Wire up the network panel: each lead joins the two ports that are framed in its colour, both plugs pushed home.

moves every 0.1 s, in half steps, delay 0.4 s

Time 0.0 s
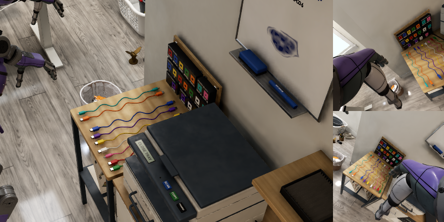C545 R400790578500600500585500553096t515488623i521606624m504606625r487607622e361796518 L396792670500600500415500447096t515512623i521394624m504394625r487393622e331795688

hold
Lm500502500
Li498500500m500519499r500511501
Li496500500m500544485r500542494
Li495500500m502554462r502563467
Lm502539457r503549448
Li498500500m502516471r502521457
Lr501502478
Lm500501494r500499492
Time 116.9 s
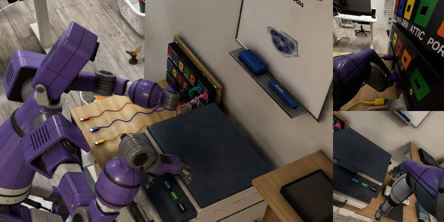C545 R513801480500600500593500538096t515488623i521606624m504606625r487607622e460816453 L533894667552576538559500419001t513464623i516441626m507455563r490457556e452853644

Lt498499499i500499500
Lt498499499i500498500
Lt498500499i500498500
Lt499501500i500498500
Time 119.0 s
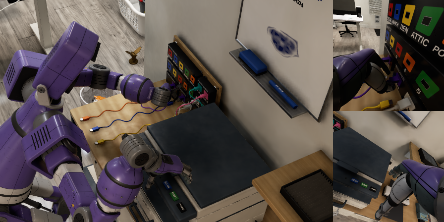C545 R513801481500600500593500538096t515488623i521606624m504606625r487607622e459816452 L530890666559577526541499409015t515474625i515432626m506457574r490460566e443854657

L448502471501562515500e428482552
L447512469503562514500e427482546
L450512470504560512500
L453514471503560510500
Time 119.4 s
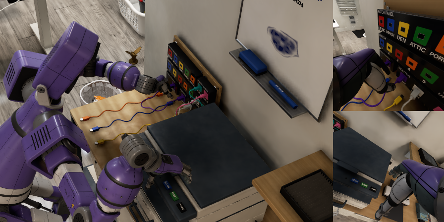C545 R513801481500600500593500538096t515488623i521606624m504606625r487607622e459816452 L520882662554584500499500400015t515475625i515432626m506457574r490460566e426849674

L455514472503562510500
L459512474504562507500
L460512476504562503500
L459514474501562502500e447470519
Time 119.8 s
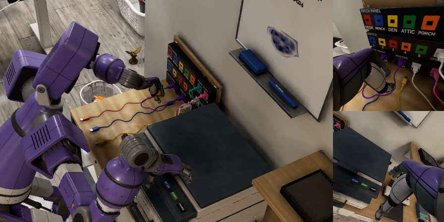C545 R513801481500600500593500538096t515488623i521606624m504606625r487607622e459816452 L510884655544588483462501408015t515475625i515432626m506457574r490460566e416846681

L459514474501562502500
L462512475500560500500
L461514473498562501500
L461516473496562500500
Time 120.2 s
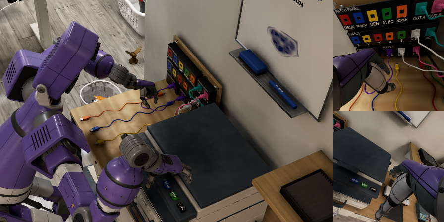C545 R513801481500600500593500538096t515488623i521606624m504606625r487607622e459816452 L500886649528591469426500433015t515475625i515432626m506457574r490460566e403842686

L460516476496562500500
L459514474493562499500
L460514472491562500500
L459516470490562503500
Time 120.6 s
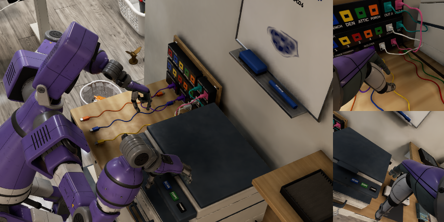C545 R513801481500600500593500538096t515488623i521606624m504606625r487607622e459816452 L491889643512591460404500472015t515475625i515432626m506457574r490460566e395837688

L458516468488562504500
L457514466487562505500
L454516465488560507500
L450518461489562508500e543524486
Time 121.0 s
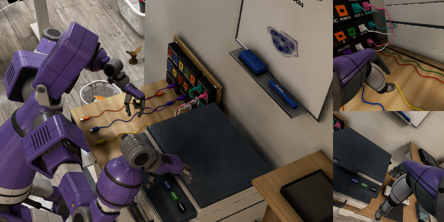C545 R513801481500600500593500538096t515488623i521606624m504606625r487607622e459816452 L482892637493589455401500515015t515475625i515432626m506457574r490460566e393836689

L449520459490560510500e548524484
L450526461490558512500e550522483
L452532465490552512500
L461540473494538510500
